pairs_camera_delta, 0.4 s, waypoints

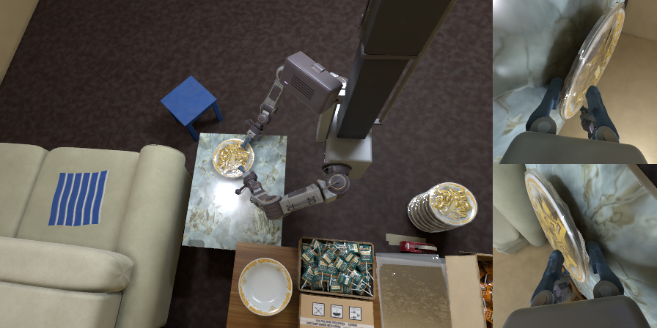R -2 -104 1702, -54 76 35, 48 -7 88, 36. L -20 40 1650, -39 -47 80, -38 -70 -60, 36. Base. Camera 1987, -12 -35 -93

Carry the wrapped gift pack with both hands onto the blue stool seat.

R: position x=-1 y=+0 z=-1 rotation rx=-0.3 ry=+0.3 rz=+0.0 grip=-36 | L: position x=+0 y=+1 z=-1 rotation rx=+0.0 ry=+0.2 rz=-0.5 grip=-36 | base forward=+0 left=+0 turn_left=+0.0
